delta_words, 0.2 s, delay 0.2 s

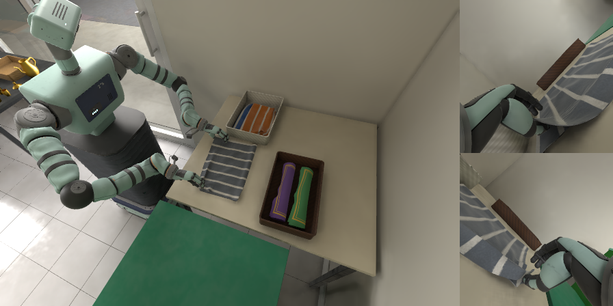R -183 804 450, 51 83 -21, 77 -55 -32, 23, tips 13 21 104, 18 57 105, 4 57 105. L -87 810 699, 52 83 -21, -77 56 32, 20, tips 13 -23 104, 18 -56 105, 4 -55 105. Base. Camera 838, -5 79 61, 100 7 0

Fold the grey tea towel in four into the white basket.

R left 8 up 14 away 3 tipaway 1 tipleft 4 close 1t500500500i500501500m500499500 L left 27 down 2 away 11 tipaway 2 tipleft 6 open 1t500500500i500499500m500500500 B500500500
